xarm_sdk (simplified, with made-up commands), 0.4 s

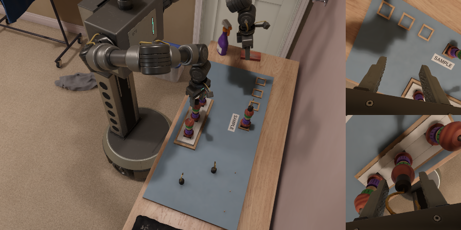R 479 -90 180, 0 0 -100, -28 -96 0, 51. L 581 204 298, 19 9 -98, 42 -91 0, 55. Camera 825 -878 1236, -31 51 -81, 86 52 0
right.set_servo_cartesian([478.7, -90.2, 180.3, -180.0, -0.1, -16.1])
right.set_gripper_position(393)
left.set_servo_cartesian([581.0, 203.5, 298.1, -179.8, -12.0, 24.9])
left.set_gripper_position(422)

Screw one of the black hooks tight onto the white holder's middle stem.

right.set_servo_cartesian([479.4, -89.7, 181.0, -180.0, 0.0, 33.4])
left.set_servo_cartesian([580.8, 203.5, 297.6, -179.8, -12.0, 24.9])
